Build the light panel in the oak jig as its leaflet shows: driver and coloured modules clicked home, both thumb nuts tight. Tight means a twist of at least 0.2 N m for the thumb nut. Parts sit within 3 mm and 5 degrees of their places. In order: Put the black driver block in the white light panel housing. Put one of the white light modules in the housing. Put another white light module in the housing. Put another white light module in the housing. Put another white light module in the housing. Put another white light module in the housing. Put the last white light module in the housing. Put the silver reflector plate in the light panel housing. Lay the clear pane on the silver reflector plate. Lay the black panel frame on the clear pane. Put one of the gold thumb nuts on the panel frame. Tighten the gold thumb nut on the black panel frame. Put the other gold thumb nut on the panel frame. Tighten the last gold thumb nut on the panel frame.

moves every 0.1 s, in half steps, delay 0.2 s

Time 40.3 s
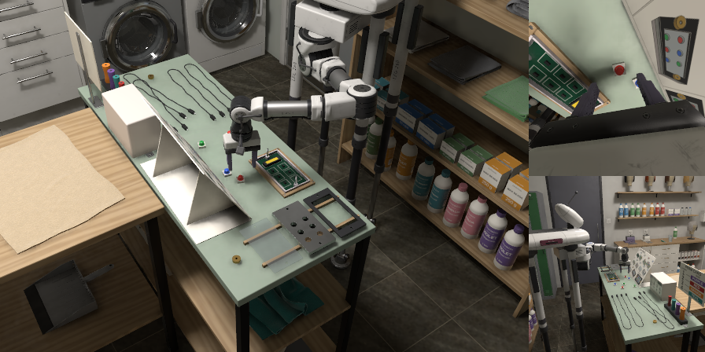C542 R485806599500600501402500480067e576743605

hold
R502500499500500500467
hold
hold
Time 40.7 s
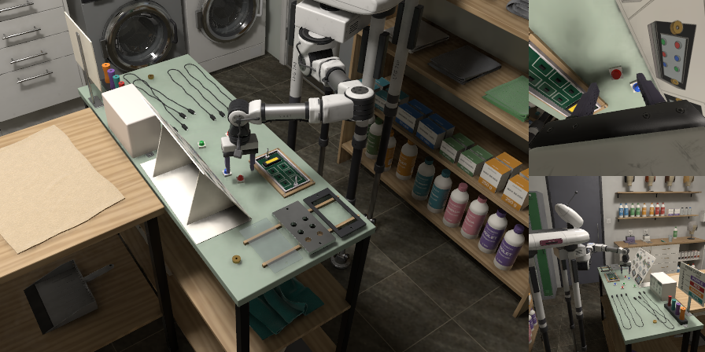C542 R484808598500600500402500480067e575744605

hold
hold
hold
hold
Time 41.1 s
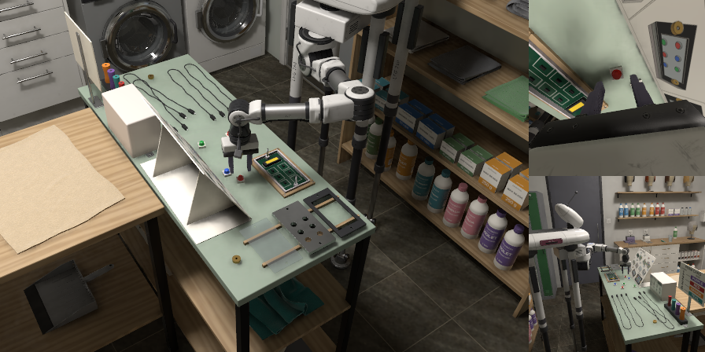C542 R485808598500600500402500480039e575744605

hold
R500506500
R500516500
R500526500500502500500
R500530500
